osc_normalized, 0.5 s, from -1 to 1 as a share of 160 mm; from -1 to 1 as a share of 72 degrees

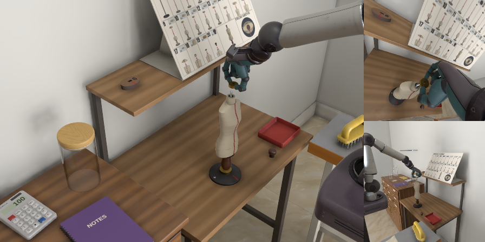R 504 33 347, 3 7 -100, 94 -35 0, 13, tips 17 27 107, 18 65 108, 6 44 65, -10 41 58, -22 41 52. Base. Camera -146 976 1070, 54 -59 -60, -74 -67 0

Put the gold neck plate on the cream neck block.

[0.002, 0.013, -0.002, 0.000, 0.000, 0.000, 1.00, 0.000, 0.000, 0.000, 0.000, 0.000, 0.000, 0.000, 0.000, 0.000, 0.000, 0.000, 0.000, 0.000, 0.000, 0.000, 0.000, 0.000, 0.000]
